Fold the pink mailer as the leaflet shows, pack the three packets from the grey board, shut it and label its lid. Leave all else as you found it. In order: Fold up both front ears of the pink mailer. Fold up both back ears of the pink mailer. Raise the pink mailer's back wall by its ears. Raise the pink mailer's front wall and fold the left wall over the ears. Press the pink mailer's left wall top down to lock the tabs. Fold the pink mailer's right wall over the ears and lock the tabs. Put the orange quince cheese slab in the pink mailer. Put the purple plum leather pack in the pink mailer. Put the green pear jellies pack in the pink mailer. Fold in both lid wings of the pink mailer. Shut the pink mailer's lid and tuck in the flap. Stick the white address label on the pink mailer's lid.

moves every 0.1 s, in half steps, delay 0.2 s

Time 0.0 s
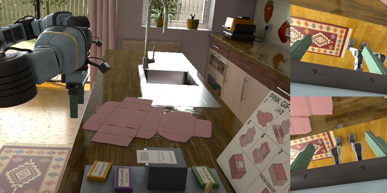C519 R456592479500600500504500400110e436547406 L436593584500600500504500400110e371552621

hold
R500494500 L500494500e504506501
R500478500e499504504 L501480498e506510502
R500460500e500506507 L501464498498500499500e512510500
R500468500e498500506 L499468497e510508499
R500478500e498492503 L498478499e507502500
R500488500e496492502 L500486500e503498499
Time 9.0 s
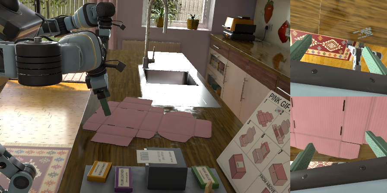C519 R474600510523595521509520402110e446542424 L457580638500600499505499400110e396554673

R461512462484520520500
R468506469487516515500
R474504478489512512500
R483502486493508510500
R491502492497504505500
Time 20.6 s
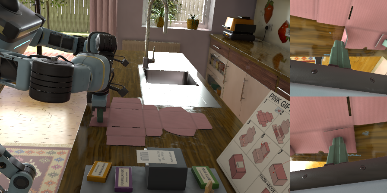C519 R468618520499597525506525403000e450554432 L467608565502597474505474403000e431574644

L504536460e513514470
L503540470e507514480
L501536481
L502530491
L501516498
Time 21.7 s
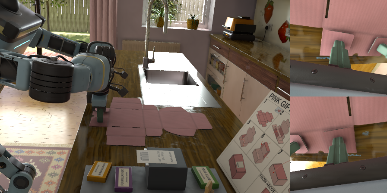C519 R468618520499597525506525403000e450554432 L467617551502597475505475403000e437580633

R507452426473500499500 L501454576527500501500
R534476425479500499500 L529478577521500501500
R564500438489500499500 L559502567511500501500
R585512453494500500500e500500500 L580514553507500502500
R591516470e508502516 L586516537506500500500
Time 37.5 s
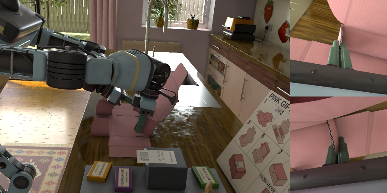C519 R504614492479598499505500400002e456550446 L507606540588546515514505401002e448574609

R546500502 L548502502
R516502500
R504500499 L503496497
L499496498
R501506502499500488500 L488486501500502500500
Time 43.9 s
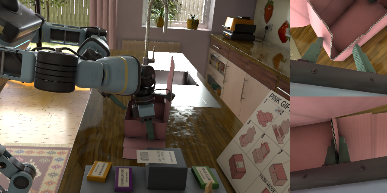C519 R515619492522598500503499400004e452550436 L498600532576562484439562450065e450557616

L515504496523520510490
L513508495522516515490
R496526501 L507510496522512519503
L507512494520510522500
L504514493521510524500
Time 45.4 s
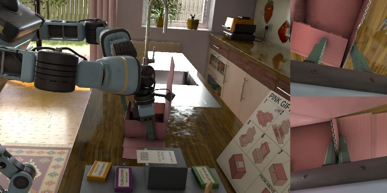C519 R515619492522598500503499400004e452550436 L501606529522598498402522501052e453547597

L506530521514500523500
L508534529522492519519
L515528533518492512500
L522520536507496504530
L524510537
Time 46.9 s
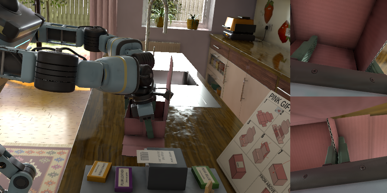C519 R514618494524597502505500400002e452550436 L506618541502600508400502505089e453554591

hold
L507506525
L506508531
L509516533
L508524531
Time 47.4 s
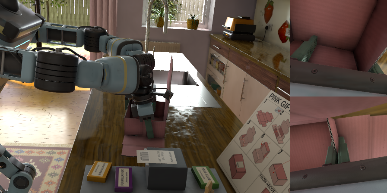C519 R514619494524597502505500400002e452550436 L506618541502600507400501505089e453554592

L508524531
L508524531
hold
hold
L508524539
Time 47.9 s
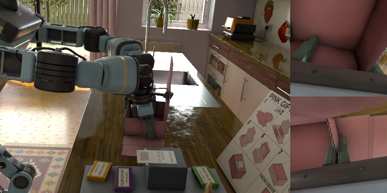C519 R514619494524597502505501400002e452550436 L506618541503600506400503505088e453554593

L507524544
L508534546
L510542545
hold
hold
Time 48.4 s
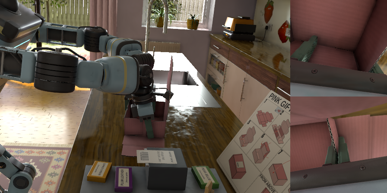C519 R514619494524597502505501400002e453550436 L506618541503600505400503506088e453554594

L508544546
hold
hold
hold
L501526520507492504500
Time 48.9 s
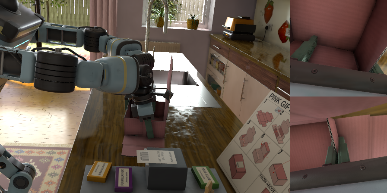C519 R514619494524597502505501400002e453550436 L506618541503600505400503506088e453555594

L492508494502494506500
L483490467495496505500e500492485
L478470448493500504500e501482481
L488446462e501470487
L496434485499500502500e501466496
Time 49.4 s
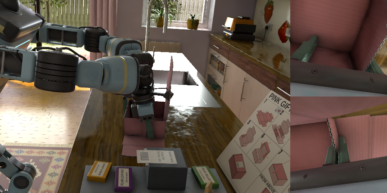C519 R515618494524597501506500400002e452550436 L503617537501600501400501505088e453555594

L503424497e500458500
L509432502
L542460518
L569492534
L555516529
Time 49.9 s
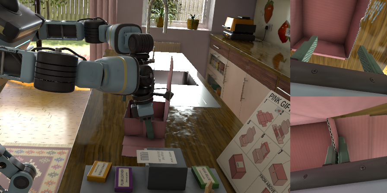C519 R515618493524597501505500400002e452550436 L503598534501600499400501505088e453545592

L521526509
L506528498
L503524497
L504516499
L502508499
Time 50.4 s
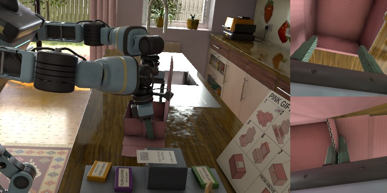C519 R515619493524597501505500400002e452550435 L512602539500600500400500505088e453547587

L502504499
hold
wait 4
L503504497
hold
hold
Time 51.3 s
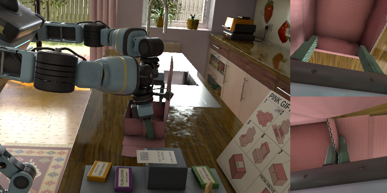C519 R515619493524597501505500400002e452550435 L512604539501600500400501505088e453548587

hold
L504508499
L504514499
L502516499
L502516499
hold
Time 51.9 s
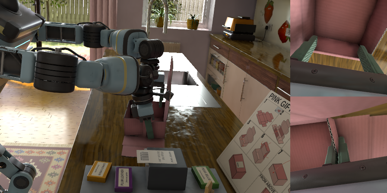C519 R515619493524597501505500400002e452550435 L512606539500600500400500505088e453549587

L503506497
hold
hold
hold
L502508499
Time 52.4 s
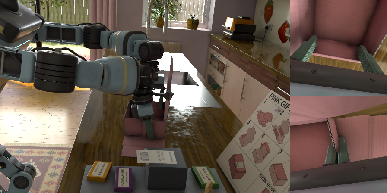C519 R515619493524597501505500400002e452550435 L512607538501600500400501505088e453550587

L502514499
L504516499
L504514499
L502510499
hold
hold
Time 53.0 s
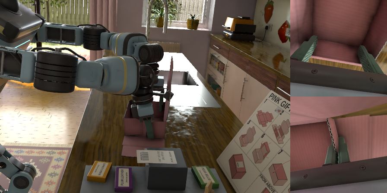C519 R515619493524597501505500400002e452550435 L512610539500600500400501505088e453552587

hold
L503456495
L502420493e500452494
L502436506e500456508
L504484522e500484523
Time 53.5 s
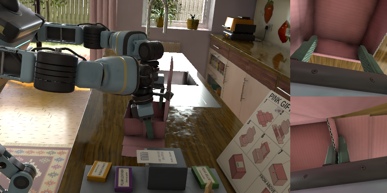C519 R515619493524597501505500400002e452550435 L512603538501600500400501505088e453550587

L506514521e501504520
L503526505e502516506
L501530498
L501526498
L502524499
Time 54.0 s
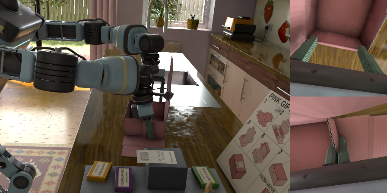C519 R515619493524597501505500400002e452550435 L512601541500600500400500505088e453546590

hold
hold
hold
hold
hold
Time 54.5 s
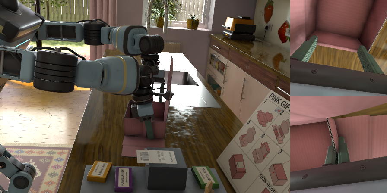C519 R515619493524597501505500400002e452550436 L512602541500600500400500505088e453547590

hold
hold
hold
R499516490 L501504498502500499460
R499506490495500503518 L494488493500500500460
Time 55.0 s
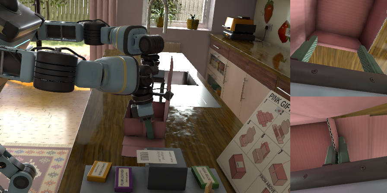C519 R515619493524597501505500400002e452550436 L512602541500600500400500505088e453547589

R499504490 L465486486492500500460
R497498495 L435492482484500500460e501496574
R489468507e501476502 L418500480482500501469
R484432510499500498500e496460493 L421504475480500503500
R482414511507502488500e484456471 L450522459476500502500
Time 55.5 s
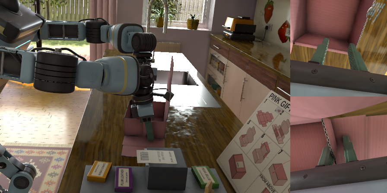C519 R514618492523597499505498400020e452550435 L503600538500600493400501505036e453546598

R476424504513502478500e472466449 L481548443470500504500
R466444482518502473500 L497556435468500502500
R454474458518502473480 L498556438468500502474
R446498444517502471500 L500534461480500501500
R441516441517502471500 L502512485
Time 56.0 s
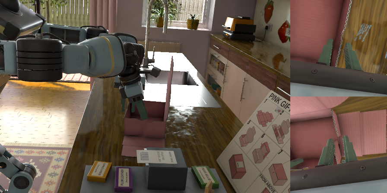C519 R507599491539592508504507400020e446540424 L494610525499595468400500505020e452555606

R435530449518502473500
R432538460518502473500
R437548471517502471500
R451556478517502471500 L501502502498500501500
R473556484514500476500 L501496504492500502500
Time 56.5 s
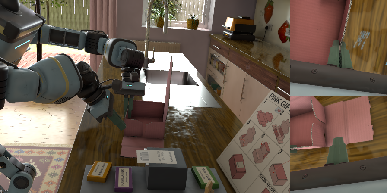C519 R490605478562575521506522403000e424549400 L494612522499593463400501505002e452560605

R493548489509500481500e475528490 L502490506484500502500
R503530495506500490500 L502486506478500502500
L502486506480500501500
L499492504488500501500
L500498500
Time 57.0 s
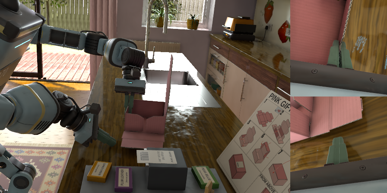C519 R485617475574562527510530405000e413558394 L495610523498588453400501505002e451562609

hold
hold
L500500500498500501500
hold
R518500504
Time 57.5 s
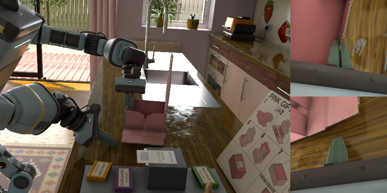C519 R485617475574562527509530405000e413559394 L495609523498587450400501505002e450563611

R551500505
R560488509501498502500 L499508498504500501500
R538466511503494503500 L499516496512500499500
R517460508508492506512 L499522496515500500500
R511470503512494507500 L497522497513502501500
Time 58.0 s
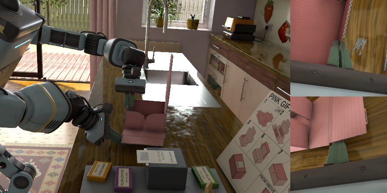C519 R494615476573562528510531405000e417558396 L495610523499588452400501504003e450563611

R512482499517494508500 L496524499513504501500
R512488497519494508500 L496526499511504501500
R516474504511496512522e507472502 L496524499507504502500
R520452520497498521500
R521442532488500526532
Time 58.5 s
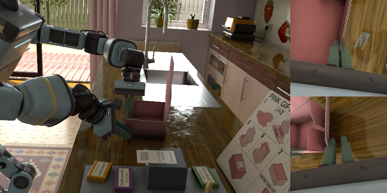C519 R496609477566563540513543411019e416554395 L495612522500593462400502504003e452561605

R515456535486500524500 L494518502501504504500
R512470536489500521500
R508482537489500521500
R508486529492500517500
R505492517
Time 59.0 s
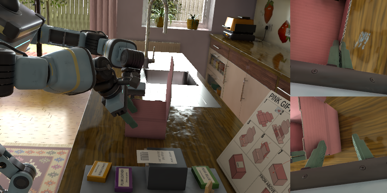C519 R500598485551579534505537407057e427543403 L495612522500592462400502504003e452561605

L496516499
R501500502500498500500
hold
hold
R503506510498502507497
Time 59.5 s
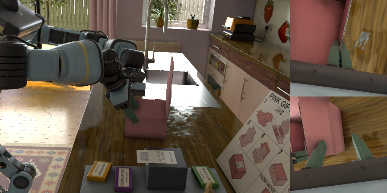C519 R501597488546583532504534406057e432540408 L495612522500592462400502504002e452561605

R505510519495504514500e527488530
R508516521492504519500e532486537
R509518520493504520503
R506528523496500524500
R503536528497496530492
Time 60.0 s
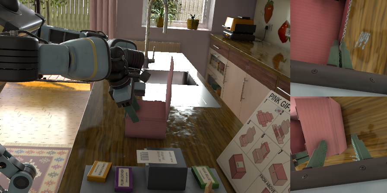C519 R501598491537589527499530405053e437538413 L495612522500592462400502504002e452561605

R499540527494492531500
R496542524485492529488
R491550515477496523500
R488552503469498514500e532498560
R491552496467500509500e524496552
